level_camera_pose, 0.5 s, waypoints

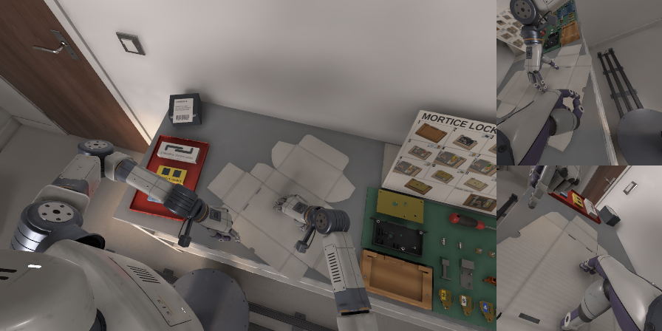R 107 931 250, -1 100 3, -74 -3 67, 96, tips 15 -13 123, 21 106 124, 5 105 126, -13 107 122, -28 104 102. L -129 884 179, -15 97 -20, -99 -15 -1, 0, tips 32 -78 95, 29 -110 121, 5 -40 64, -10 -38 59, -22 -37 54. Base. Camera 946, -3 90 44, 100 4 0
R527733313499600503426497567096t500500500i500500500m500500500r500500500l500500500 L468721295485597480401485499000t500500500i500500500m500500500r500500500l500500500 B500500500

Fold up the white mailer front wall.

R527736312501600499426502567096t500501500m497504501 L470734293490598486401489500000t501500500m500500501
